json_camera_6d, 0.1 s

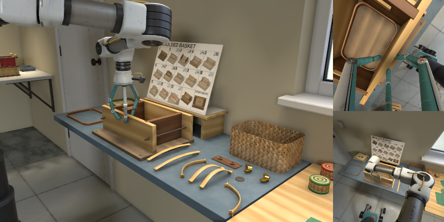R -173 31 1214, -1 96 30, -76 19 -63, 47, tips 0 -30 200, 26 14 200, -26 15 200. Base. Camera 483, 0 -96 -28
{"arm": {"position": [-0.173, 0.031, 1.214], "rotation": [0.654, 0.231, -0.721, -0.757, 0.185, -0.627], "gripper": 0.047, "thumb": [0.000, -0.030, 0.200], "index": [0.026, 0.014, 0.200], "middle": [-0.026, 0.015, 0.200]}, "base": [0.000, 0.000, 0.000]}

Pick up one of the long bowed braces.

{"arm": {"position": [-0.173, 0.024, 1.212], "rotation": [0.654, 0.231, -0.721, -0.757, 0.185, -0.627], "gripper": 0.044, "thumb": [0.000, -0.027, 0.200], "index": [0.023, 0.014, 0.200], "middle": [-0.023, 0.013, 0.200]}, "base": [0.000, 0.000, 0.000]}
